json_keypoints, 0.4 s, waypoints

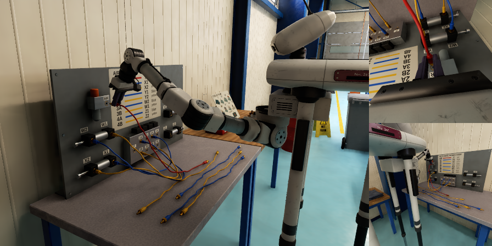R 858 234 1252, 49 0 -87, 0 100 0, 14. Base. Camera 63 1070 1443, 46 -85 -24, -88 -48 1
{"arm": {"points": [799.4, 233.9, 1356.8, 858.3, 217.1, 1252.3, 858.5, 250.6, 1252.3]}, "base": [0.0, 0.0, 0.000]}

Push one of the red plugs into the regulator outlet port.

{"arm": {"points": [803.6, 233.0, 1357.6, 862.5, 222.8, 1253.1, 862.6, 243.1, 1253.1]}, "base": [0.1, 0.0, 0.000]}
